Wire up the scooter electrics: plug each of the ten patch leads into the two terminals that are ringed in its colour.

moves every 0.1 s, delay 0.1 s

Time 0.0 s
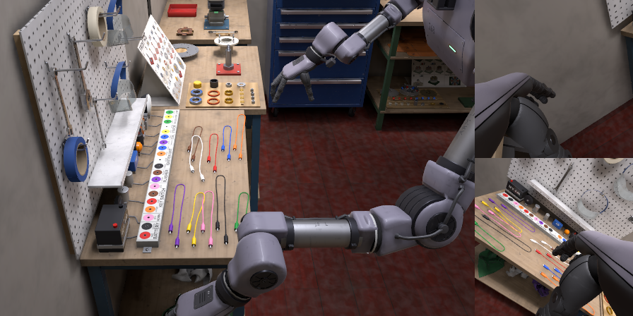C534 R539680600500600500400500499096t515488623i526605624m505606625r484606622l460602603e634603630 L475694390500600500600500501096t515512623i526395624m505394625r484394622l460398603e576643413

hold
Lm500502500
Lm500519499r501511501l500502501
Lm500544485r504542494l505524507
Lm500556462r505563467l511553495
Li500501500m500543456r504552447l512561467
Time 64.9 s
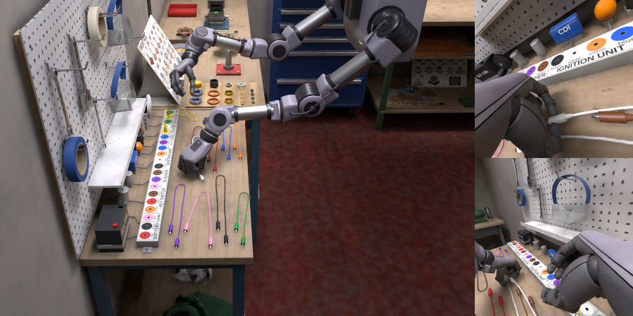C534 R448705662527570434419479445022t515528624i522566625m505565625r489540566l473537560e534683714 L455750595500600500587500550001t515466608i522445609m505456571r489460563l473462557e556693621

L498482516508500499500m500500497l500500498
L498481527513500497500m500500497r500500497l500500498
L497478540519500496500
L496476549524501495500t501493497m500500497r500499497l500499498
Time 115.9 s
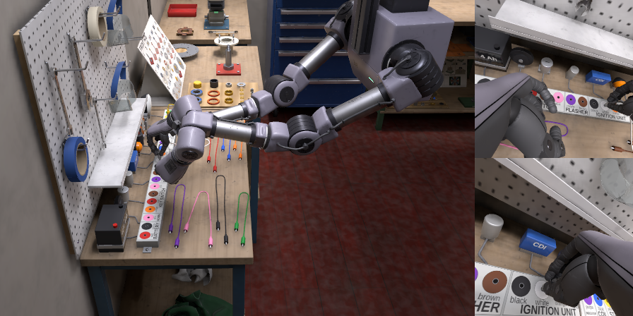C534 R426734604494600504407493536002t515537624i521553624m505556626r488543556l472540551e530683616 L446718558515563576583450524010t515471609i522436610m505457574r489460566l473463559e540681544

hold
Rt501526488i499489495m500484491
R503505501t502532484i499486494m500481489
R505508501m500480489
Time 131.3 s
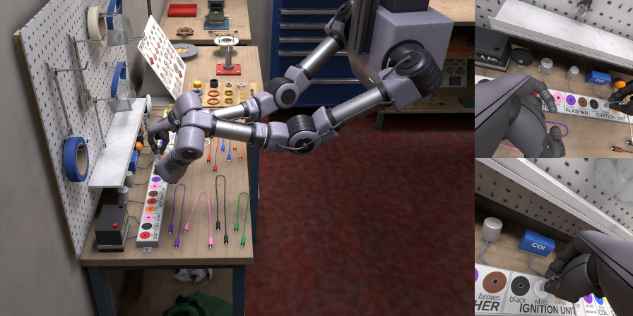C534 R427733604493600499407494536001t515539625i521556626m505555625r489541561l473538556e532685617 L446718558515563576583450524010t515471609i522436610m505457574r489460566l473463559e540681544

R509519501
R510521501
R511523501t501511497r500500499l500501499
R513525501t501510497i499494498m500497499
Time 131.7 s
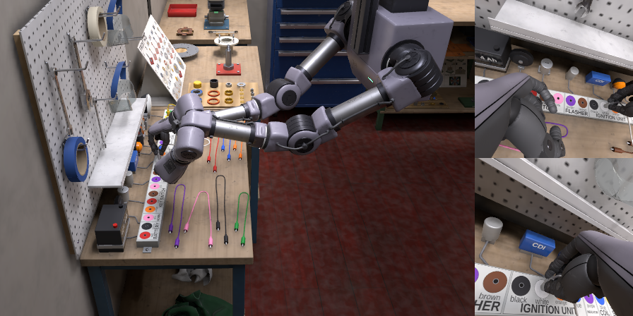C534 R427734604492600499407492536002t514539625i521556626m505555625r488541561l473538556e533686617 L445718558515563576583450524010t515471609i522436610m505457574r489460566l473463559e540681544

R511522501
R510520500
Rt501507498i499485496m500497499l500500499
Rt502507498i499483495r500500499
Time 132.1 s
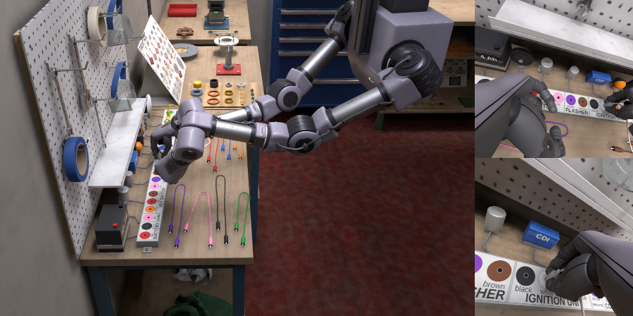C534 R429739604493600499407493536000t514543623i522564628m505553624r488541560l473539555e534688617 L446718558515563576583450524010t515471609i522436610m505457574r489460566l473463559e540681544

R505506500t501506498i499487496 L502501499499500500500
R503503500t500502499i500496499m500499500 L501503491494501503500
R500500500t500499500i500501500m500501500r500500501l500500501 L500506481487502508500
R500499500r500500501 L500508471481503511500
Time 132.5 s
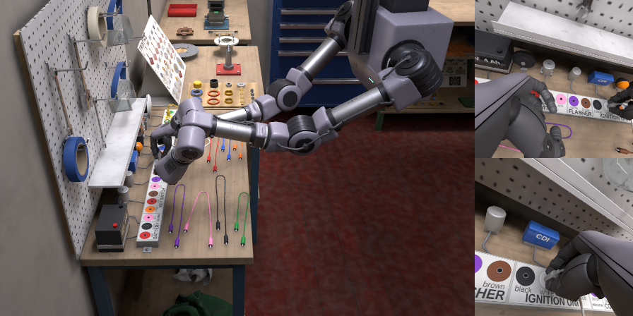C534 R429738604493600499407494536001t514543624i522564628m505553624r488541560l473539554e534687617 L445719556514567573585454526010t515471609i522436610m505457574r489460566l473463559e540681544

R500497500t500499500i500501500m500502500 L499508466478504513500
R500492500t500499500m500502500 L498508463476505514500
R500485500t500497500i500502499m500504500 L499509461474505515500
R500479499t500492500i500503498m500509500r500500502l500500501 L500510463474505515500
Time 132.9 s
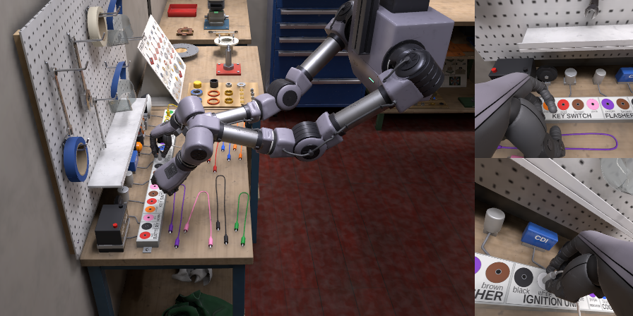C534 R429736605494600499407495536004t514541624i522566628m505555624r488541560l473539555e533686617 L444723540503588547593481531010t515471609i522436610m505457574r489460566l473463559e544687544

R500475499499499499500t501489500i500504497m500513500r500499503l500499503 L501510463474505514500
R501474498496497497500t501490501i500501499m500509501r500499504 L501509466476504512500
R502474496493493495500i500498500m500503501r500499503l500499503 L501508469478504511500
R504476493489488492500i500497500r500500502 L500506477483503509500
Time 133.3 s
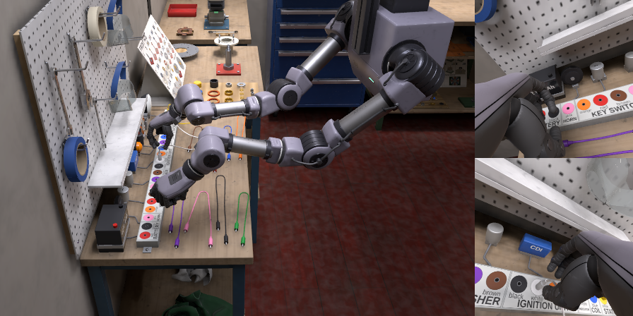C534 R429726604497600495406498534022t515531624i522569626m505567625r489540564l473538558e533686616 L444727524487598514596509526010t515471609i522436610m505457574r489460566l473463559e550694544

R505477489485484490500r500500502 L501504485488502506500
R506478484482480491500t500499500r500500501 L500502493494501503500
R506481482481478493500i500499500
R507483480481478496500
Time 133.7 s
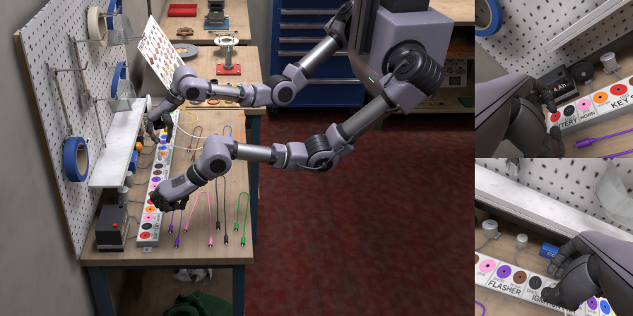C534 R432716596514595473401515504022t515528625i522566626m505566625r489540566l473538559e528683621 L444728518479598500596520521010t515471609i522436610m505457574r489460566l473463559e554697544

R507484479480478499500
R508486478479477501500
R507488480480478503500
R507489481479479506500
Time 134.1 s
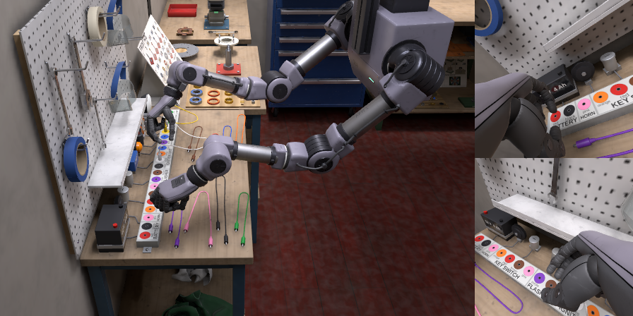C534 R435711588524587456405512473022t515528625i522565626m505566625r489540566l473538559e526683625 L444728518479598501596520522010t515471609i522436610m505457574r489460566l473463559e554697544

R507491482479480508500
R508494484480481509500
R507495487482484509500
R505497491487489507500
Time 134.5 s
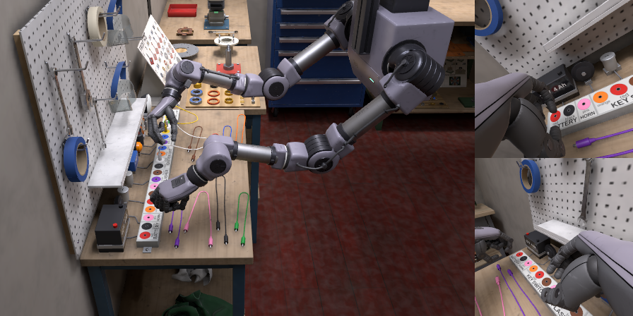C534 R439706580529576441416490446022t515528625i522565626m505566625r489540566l473538559e524683632 L444728518479598501596520522010t515471609i522436610m505457574r489460566l473463559e554697544

R504499495491493505500
R502500498495496503500
hold
hold
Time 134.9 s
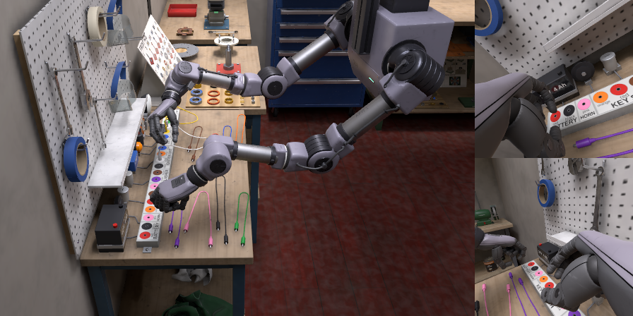C534 R440706578530571436423479440022t515528625i522565626m505566625r489540566l473538559e524684635 L444728518479598501596520522010t515471609i522436610m505457574r489460566l473463559e554697544

hold
R500500500 B499498500
B498491499
B495481499
B493471498
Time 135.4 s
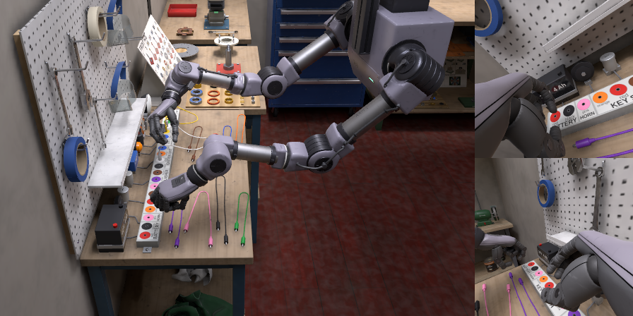C534 R440705579530571436422479441022t515528625i522565626m505566625r489540566l473538559e524684636 L444728519479598501596520521010t515471609i522436610m505457574r489460566l473463559e554697545

B490461497
B488453496
B486445496
B484440496
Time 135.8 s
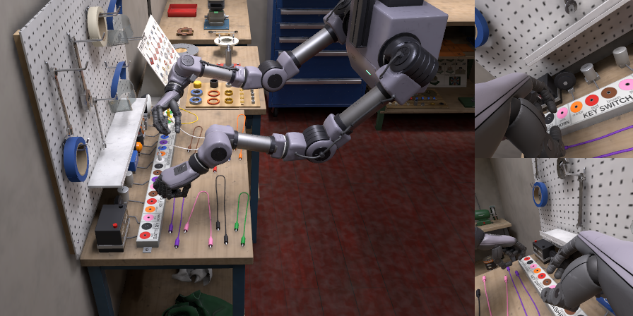C534 R441705596529571436422479441022t515528625i522565626m505566625r489540566l473538559e525684652 L444728536479598501596520521010t515471609i522436610m505457574r489460566l473463559e554697561

B483435495
B482432495
B482429495
B482429495
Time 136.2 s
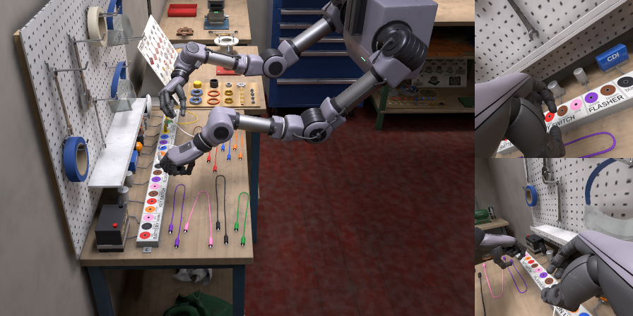C534 R443706625528571435421479442022t515528625i522565626m505566625r489540566l473538559e528684680 L446728565480598501596520519010t515471609i522436610m505457574r489460566l473463559e556697588

B482430495
R500500500 B483435495
B484441495
B486445496
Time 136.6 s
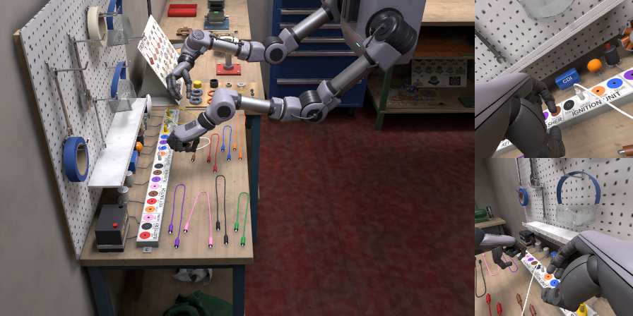C534 R446706657527571435420479443022t515528625i522565626m505566625r489540566l473538559e531684711 L447728598480598502596520518010t515471609i522436610m505457574r489460566l473463559e558697619

B488452496
B490460497
B492470498
B495480499
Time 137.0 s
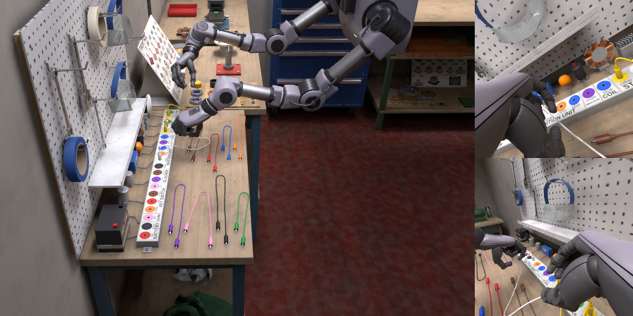C534 R448705680527571435420479444022t515528625i522565626m505566625r489540566l473538559e534684732 L449728620479598502597520517010t515471609i522436610m505457574r489460566l473463559e560697640

B497490499
hold
hold
hold
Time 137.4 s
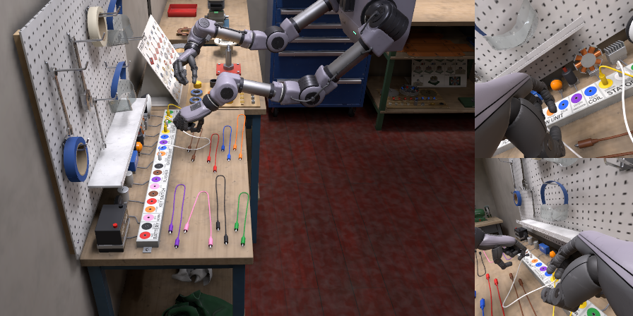C534 R449705686526571435420479445022t515528625i522565626m505566625r489540566l473538559e535684738 L449728626479598502597520517010t515471609i522436610m505457574r489460566l473463559e561697646

hold
hold
hold
hold
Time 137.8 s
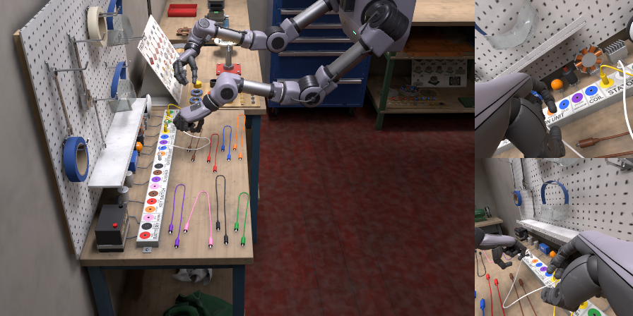C534 R449706686526571435420479445022t515528625i522565626m505566625r489540566l473538559e535684738 L449728626480598502597520517010t515471609i522436610m505457574r489460566l473463559e560697646

L500515501
L500531503
L500542504
L500540504
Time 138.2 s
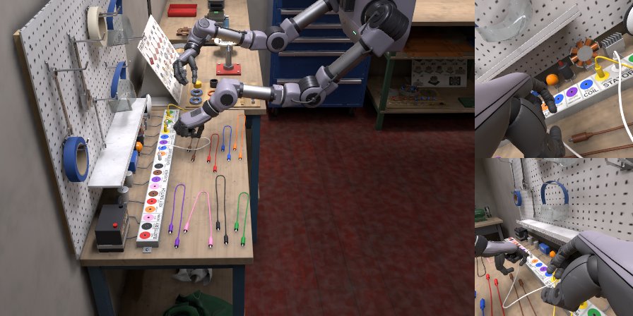C534 R449706686526571435420479445022t515528625i522565626m505566625r489540566l473538559e535684738 L449736627480598502597520517010t515471609i522436610m505457574r489460566l473463559e561698646

L499533502
L500525501
L500514500
L500509500
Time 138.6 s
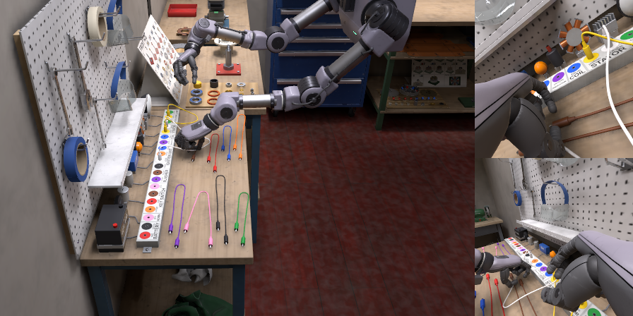C534 R449705686526571435420479445022t515528625i522565626m505566625r489540566l473538559e535684738 L449749627480598502597520517009t515471608i522436610m505457574r489460566l473463559e561698646

L500505500
L501504500500499500500t501500500
hold
hold
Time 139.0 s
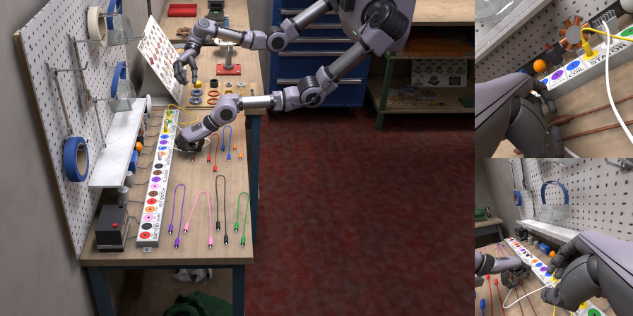C534 R449706686526571435420479445022t515528625i522565626m505566625r489540566l473538559e535684738 L449750627480598501596520518010t515471608i522436610m505457574r489460566l473463559e561698646

L501504501t500499501i500502500
L501505501t500496501i499505500
hold
Li499505500
Lt500501501i499505500
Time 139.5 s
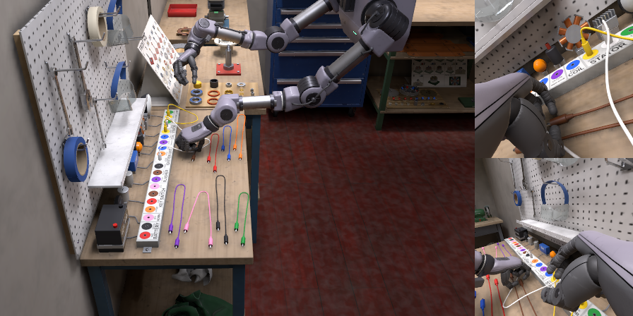C534 R449706686526571435420479445022t515528625i522565626m505566625r489540566l473538559e535684738 L449750627480598501596520518006t515470608i522440610m505457574r489460566l473463559e561698646

Li499505500
Lt500502500i499505499
Li499505499
L501500501i500505500
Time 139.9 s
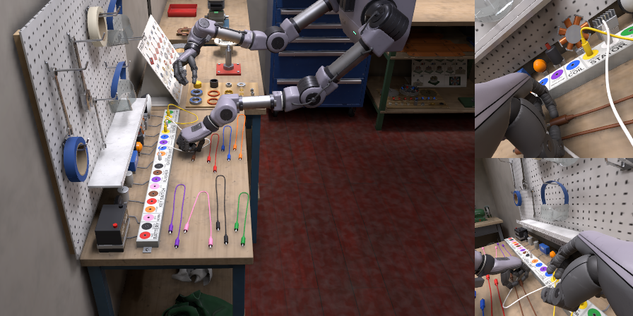C534 R449705686526571435420479445022t515528625i522565626m505566625r489540566l473538559e535684738 L449750627480598501596520518004t515470608i522446610m505457574r489460566l473463559e561698646

L501495501t501498501i500501500
L501490501t501495500i500502498m500500499r500500499
L501487500t501492499i500504497m500500497r500500497l500500498
L500487500t501492498i500505497
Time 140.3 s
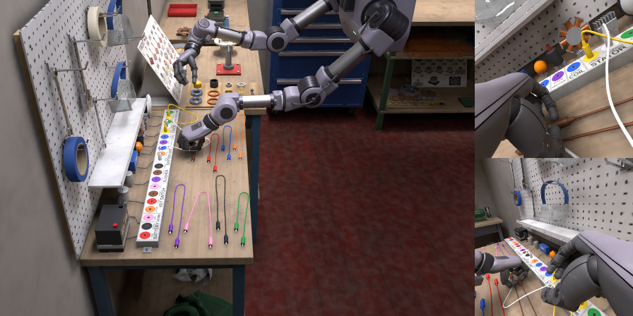C534 R449706686526571435420479445022t515528625i522565626m505566625r489540566l473538559e535684738 L449748628480598502596520518002t515470608i521448610m505457574r489460566l473463559e561698646

L500490500t501492497i500507496m500500497r500500497l500500497
L500494500t501491497i499508496m500500497r500500497
Lm500500497l500500498
Lt501491496m500500497r500500497l500500498
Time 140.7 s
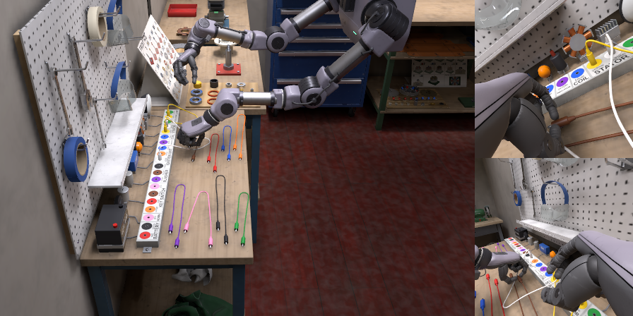C534 R449705686526571435420479445022t515528625i522565626m505566625r489540566l473538559e535684738 L449744628479598502596520518001t515469609i521448610m505457570r489460562l473463556e562699646

hold
Lm500500497r500499497l500499498
hold
hold
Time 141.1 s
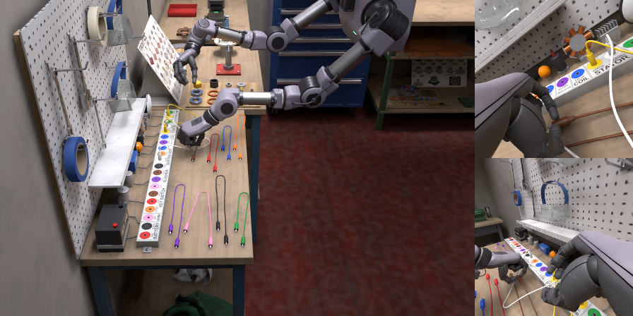C534 R449705686526571435420479445022t515528625i522565626m505566625r489540566l473538559e535684738 L449744628479598502596520518001t515468609i521448611m505457567r489460559l473463554e562699646

L499500499i499508494m500500497r500499498l500499498
hold
hold
Lm500499499r500499499l500499499
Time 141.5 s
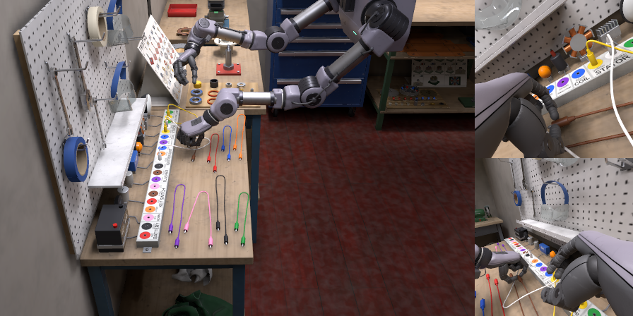C534 R449705686526571435420479445022t515528625i522565626m505566625r489540566l473538559e535684738 L449744627479598502596520518001t515469609i521448610m505456563r488458556l473461552e561698646

hold
L501497506504500498500
L501492516510498495500
L500486527516496492500
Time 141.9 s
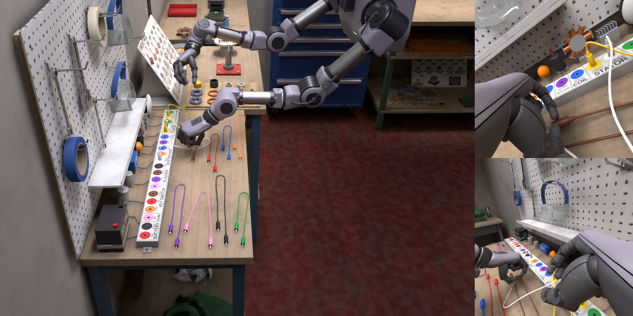C534 R449706686526571435420479445022t515528625i522565626m505566625r489540566l473538559e535684738 L450743629481598505597517519002t515469609i521448610m505456563r488457556l472460551e561698646

L500482536521495488500
L501479542524496486500
L502477546525496485500
L503478546525496485500
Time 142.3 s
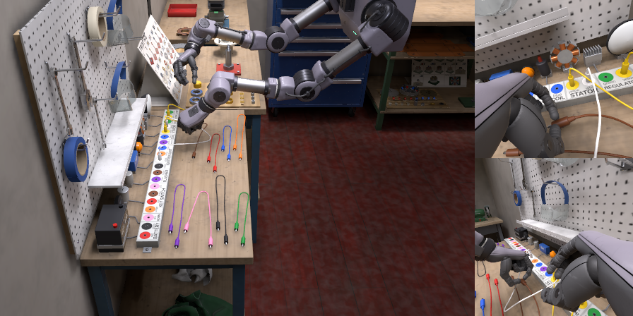C534 R449705686526571435420479445022t515528625i522565626m505566625r489540566l473538559e535684738 L451735645497594534596494527002t515469609i521448610m505456563r488457556l472460551e556693649

L504478547525496484500
L504478546525496484500
L504479543523497484500
L504483535518498487500
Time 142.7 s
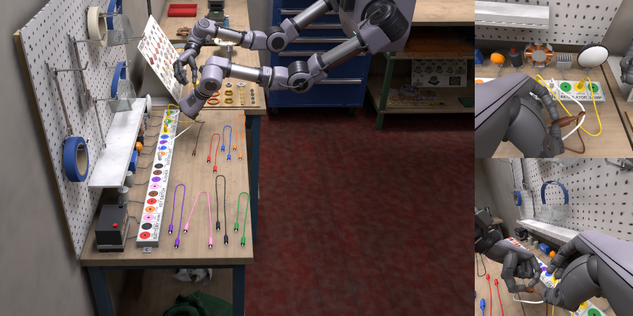C534 R449705686526571435420479445022t515528625i522565626m505566625r489540566l473538559e535684738 L453725668514573566589461524002t515469609i521448610m505456563r488457556l472460551e549684652

L503487525513498491500
L502493514508499495500
L501497505
hold
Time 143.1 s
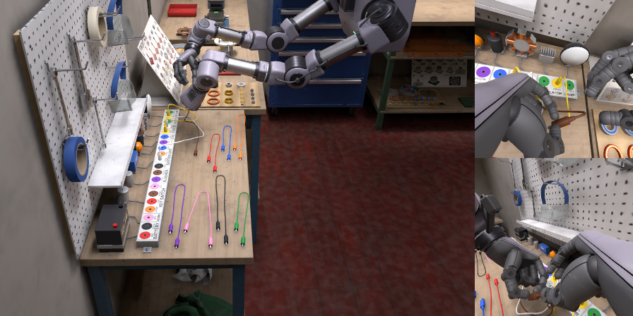C534 R449706686526571435420479445022t515528625i522565626m505566625r489540566l473538559e535684738 L454721675519563575584450520002t515469609i521448610m505456563r488457556l472460551e548682653

L500500500
hold
hold
hold
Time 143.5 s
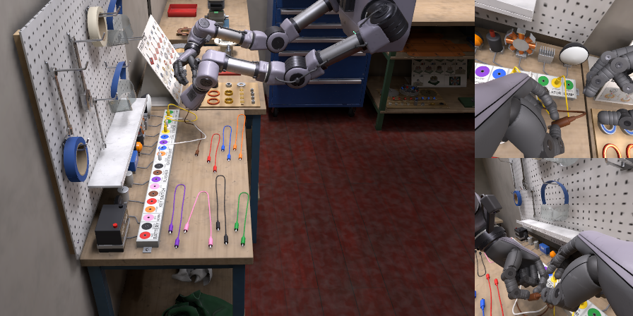C534 R449706686526571435420479445022t515528625i522565626m505566625r489540566l473538559e535684738 L454721675519563575584450520002t515469609i521448610m505456563r488457556l472460551e548682652

hold
hold
hold
hold
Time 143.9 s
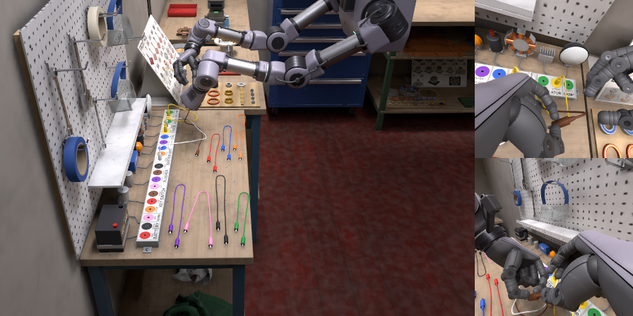C534 R449706686526571435420479445022t515528625i522565626m505566625r489540566l473538559e535684738 L454721675519563575584450520002t515469609i521448610m505456563r488457556l472460551e548682652

hold
hold
hold
hold
